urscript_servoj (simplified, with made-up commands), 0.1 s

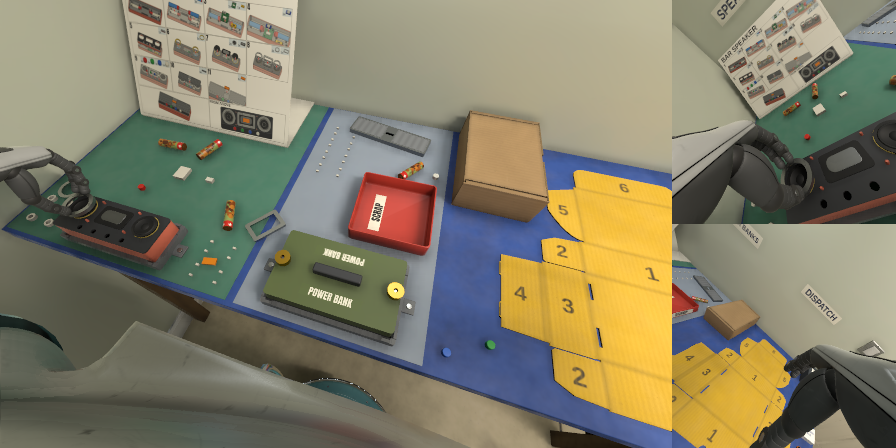R joints -7 75 76 125 95 -112 22, 314 -453 313, 0 0 -100, 100 0 0, 96, tips 15 -12 123, 21 106 124, 4 106 125. L joints 100 126 -101 120 78 -44 14, 305 564 79, 1 -3 -100, -96 -28 0, 33, tips 15 -22 125, 24 -69 125, 6 -72 125. Torso joints 250. Base. Head 18 57. Camera 158 22 469, 52 17 -84, 31 -95 0
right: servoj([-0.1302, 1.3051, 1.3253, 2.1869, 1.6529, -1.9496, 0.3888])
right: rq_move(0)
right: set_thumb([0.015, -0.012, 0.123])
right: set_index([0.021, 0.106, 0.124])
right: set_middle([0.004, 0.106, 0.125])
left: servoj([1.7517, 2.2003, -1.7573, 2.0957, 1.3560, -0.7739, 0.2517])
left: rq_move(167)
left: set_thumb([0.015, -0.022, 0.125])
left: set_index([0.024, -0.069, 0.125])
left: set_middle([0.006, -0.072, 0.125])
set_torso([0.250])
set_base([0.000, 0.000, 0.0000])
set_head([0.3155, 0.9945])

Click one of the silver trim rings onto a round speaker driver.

right: servoj([-0.1335, 1.2989, 1.3216, 2.1913, 1.6482, -1.9463, 0.3866])
left: servoj([1.7863, 2.2017, -1.8009, 2.0920, 1.3274, -0.7641, 0.2533])
left: rq_move(206)
left: set_thumb([0.017, -0.042, 0.120])
left: set_index([0.023, -0.061, 0.124])
left: set_middle([0.006, -0.063, 0.122])
set_torso([0.252])
set_base([0.000, 0.000, -0.0001])
